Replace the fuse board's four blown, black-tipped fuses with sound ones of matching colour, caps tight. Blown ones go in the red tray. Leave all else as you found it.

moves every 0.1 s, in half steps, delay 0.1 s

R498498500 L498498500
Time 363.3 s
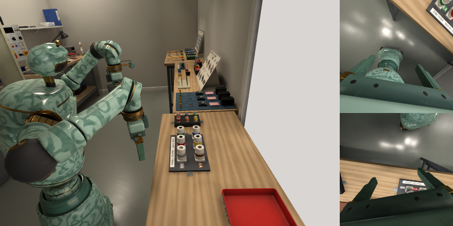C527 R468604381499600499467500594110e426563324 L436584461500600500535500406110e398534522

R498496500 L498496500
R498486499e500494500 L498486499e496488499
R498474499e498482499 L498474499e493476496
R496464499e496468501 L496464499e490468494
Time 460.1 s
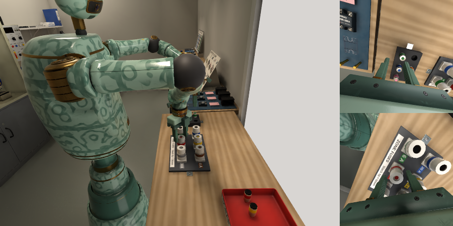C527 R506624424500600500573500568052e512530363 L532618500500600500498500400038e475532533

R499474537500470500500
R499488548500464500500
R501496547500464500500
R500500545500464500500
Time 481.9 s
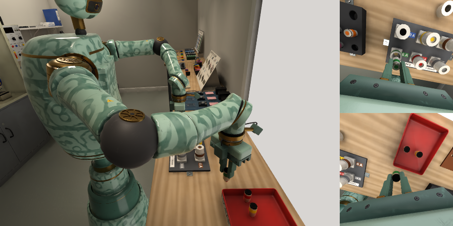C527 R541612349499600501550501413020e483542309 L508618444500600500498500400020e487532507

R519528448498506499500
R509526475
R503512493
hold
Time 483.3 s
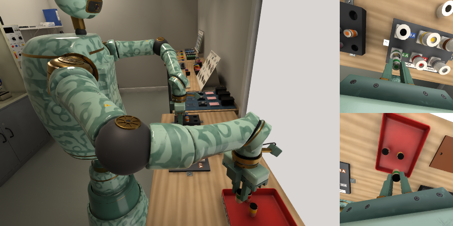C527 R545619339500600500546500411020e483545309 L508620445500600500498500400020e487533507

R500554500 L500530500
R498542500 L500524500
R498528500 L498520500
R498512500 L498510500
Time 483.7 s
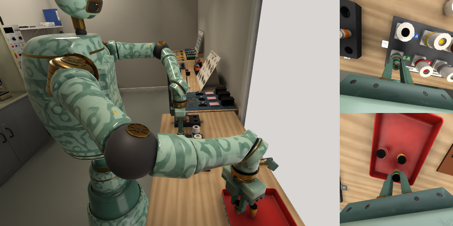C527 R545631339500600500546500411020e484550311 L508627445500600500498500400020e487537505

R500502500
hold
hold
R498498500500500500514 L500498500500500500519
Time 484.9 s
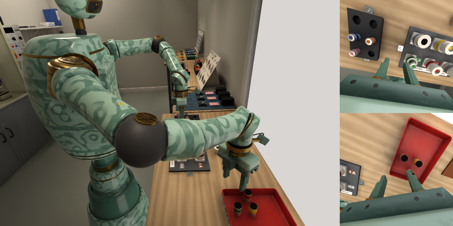C527 R546621359500600500555500417054e490547317 L512619465500600499498499400039e482530522

R501498600500484500500 L516496595
R502498602500484500500 L514498595
R502498602500482500500 L517500597
R502500602500482500500 L519500596
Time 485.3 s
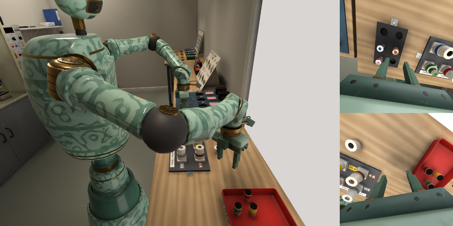C527 R546620379500600500564500423054e497549326 L515619483500600500498500400039e476529531

R503500600500484500500 L517498590
R503500600502484500500e533502579 L513498573
R501504600502484500500 L508500552
R501522592500486500500 L503500528
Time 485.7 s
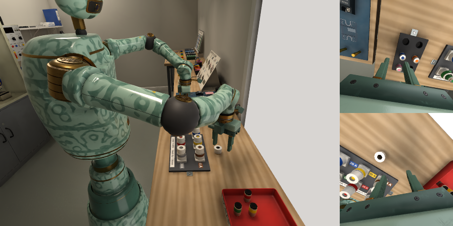C527 R548621402500600500574500432054e505550342 L519618502500600500498500400039e469528540

R499544576500488500500
R501550547502492500500
R500546518
R499528502
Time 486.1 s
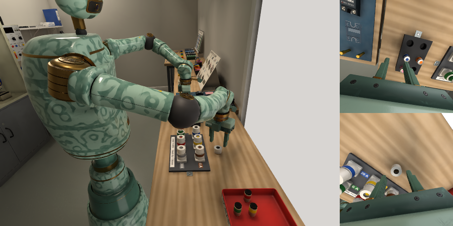C527 R548631416499600500579501438054e507557359 L519619504500600500498500400039e468528541

R498510499500500498500
hold
hold
hold
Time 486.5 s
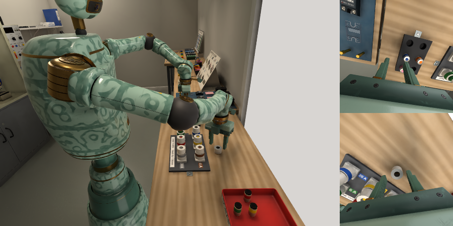C527 R548632416500600500579500438054e507558360 L519619504500600500498500400039e468528541

hold
R501498498
hold
R500500498
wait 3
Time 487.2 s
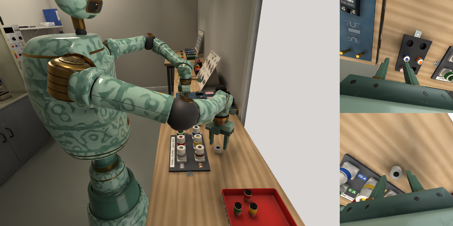C527 R548632416500600500579500438054e507558359 L519619504500600500498500400039e468528541

R500512500
R500524500500500500490
R499528502
R499524502
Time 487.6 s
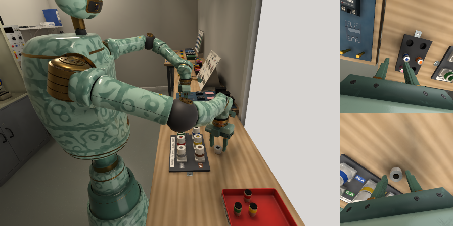C527 R548636416500600500579500438043e507559360 L519619504500600500498500400039e468528541

R498514500
R500504498
hold
R500498500500500500460
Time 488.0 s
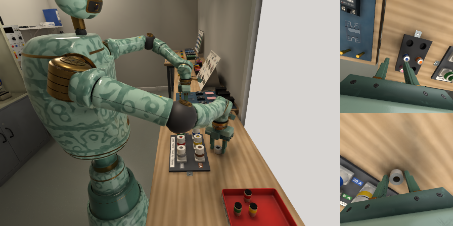C527 R548639416500600500579500438044e506561361 L519619504500600500498500400039e468528541

R500498500500500500460
R500498500500500500467
hold
R498494500
R498470500
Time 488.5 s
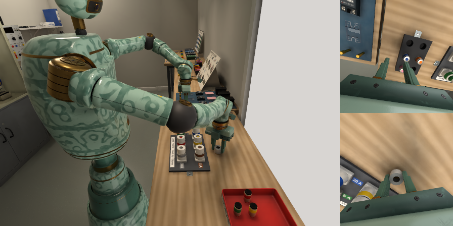C527 R548639416500600500579500438033e506561362 L519619504500600500498500400039e468528541

R498442500
R492418502
R483408508500498500500e514446480
R461422526500496500500
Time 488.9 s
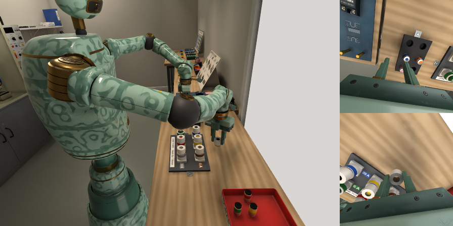C527 R547625416501600500579500438033e508556358 L519619504500600500498500400039e468528541

R436446542500494502500
R422472551499492502500
R415490557498492500500
R411498560500492500500
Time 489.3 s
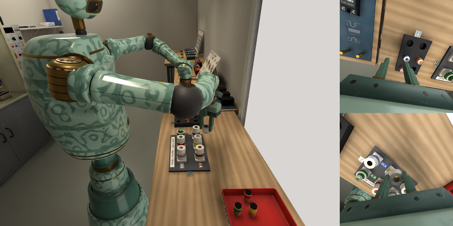C527 R533615426500600500582499442033e510548358 L519619504500600500498500400039e468528541

R411500558500492502500
R413504558500492502500
R418508554500492500500
R438516541500494500500
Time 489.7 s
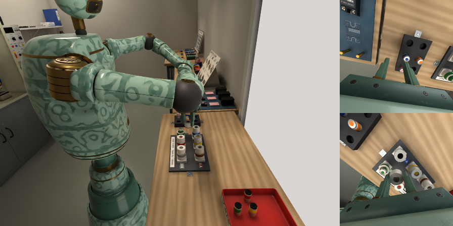C527 R512616440501600500586499448033e510549369 L519619504500600500498500400039e468528541

R461524526
R482516510
hold
R500500498500498500500
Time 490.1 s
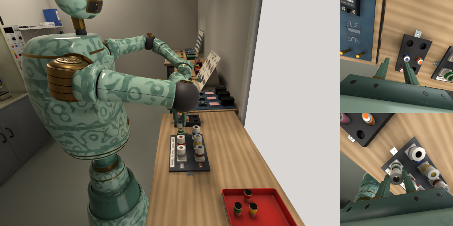C527 R507619444500600500586500449033e510551373 L519619504500600500498500400039e468528541

R500500500
hold
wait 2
R500500500
R500504500
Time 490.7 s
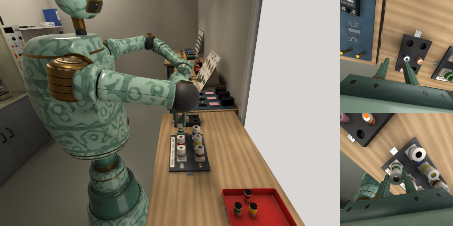C527 R507619444500600500587500450033e510551373 L519619504500600500498500400039e468528541

R500508502
R500508500
R500508500
R500510500
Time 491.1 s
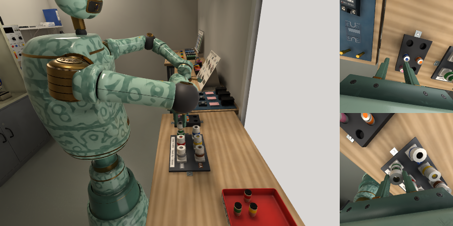C527 R507621444500600500587500450033e509552373 L519619504500600500498500400039e468528541

R498510500
R498510499
R500510498
R500510500
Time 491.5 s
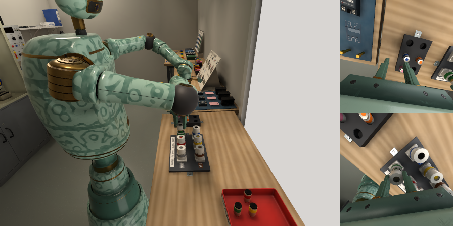C527 R507623444500600500587500450033e509554373 L519619504500600500498500400039e468528541

R500510500
R498510500500502500500
R500508500500534500500
R500504498500578500500
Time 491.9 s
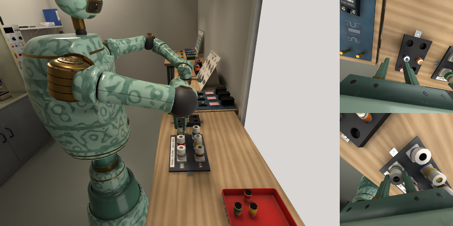C527 R507625444500600500584500446033e508555374 L519619504500600500498500400039e468528541

R500504498500602500500 L500500500
R500504498500610500500
R500504498502610500500
R500504500502610500500
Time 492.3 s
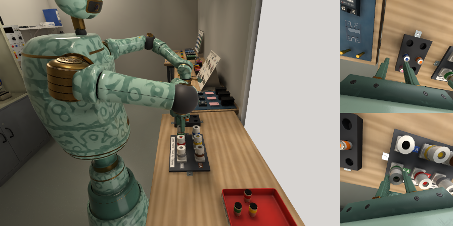C527 R507625444500600500534500406033e509553374 L519619504500600500498500400039e468528541

R500504500500610500500
R498504500500612500500
R498504500501612498500
R498504500502610500500
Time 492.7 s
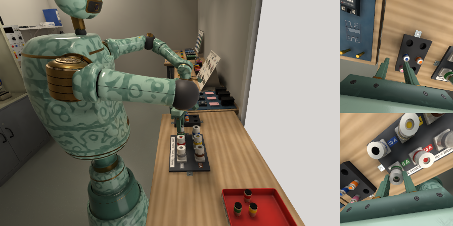C527 R507626444500600500453500412033e510550375 L519619504500600500498500400039e468528541

R498504500502610500500
R498504500500610500500
R498504500500610500500
R498502500502610500500
